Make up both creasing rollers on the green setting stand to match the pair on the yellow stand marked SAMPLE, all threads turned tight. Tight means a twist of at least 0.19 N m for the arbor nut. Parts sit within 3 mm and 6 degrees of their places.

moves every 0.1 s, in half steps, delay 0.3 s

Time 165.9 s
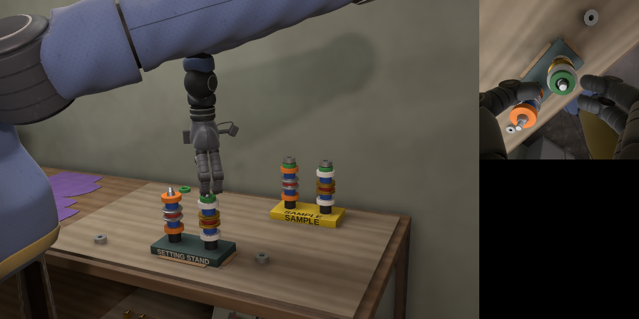C517 R474603541500600501524501403049t500465659i515536660m485535660e549483472

R470512606e463502589
R470514604e462508585
R471516602e459512583
R472520603e457516582
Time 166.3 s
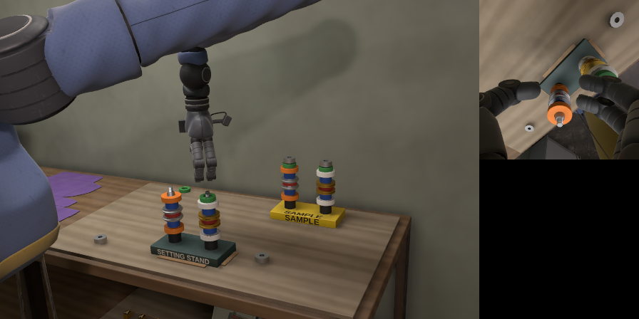C517 R469603563500600499524499403048t500464659i515534660m485535660e541481492

R471522602e458518576
R470524604e452522579
R472524603e448522578
R471528602e447526574
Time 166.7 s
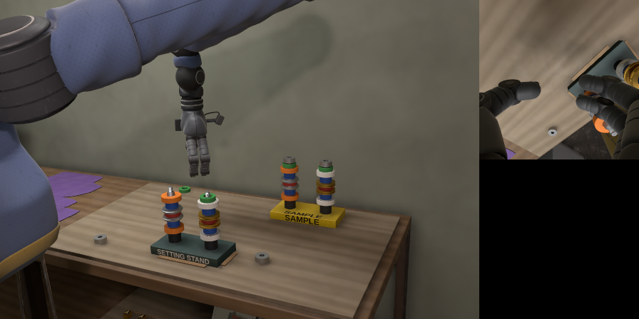C517 R463608585500600499524499403048t500464659i515534660m485535660e531483511

R471528602e441528575
R473528599
R473530601
R473532601
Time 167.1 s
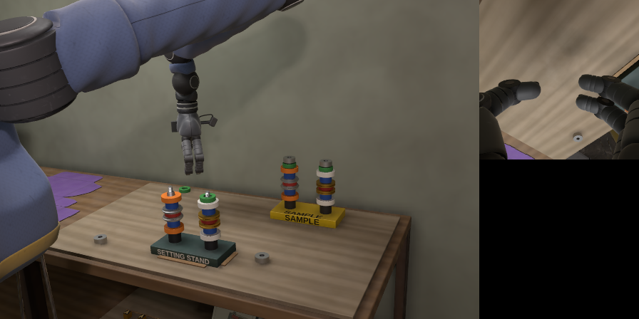C517 R456614608499600499524499403048t500464659i515534660m485535660e518487528

R473532599
R473536599
R473538599
R474540595504500497500
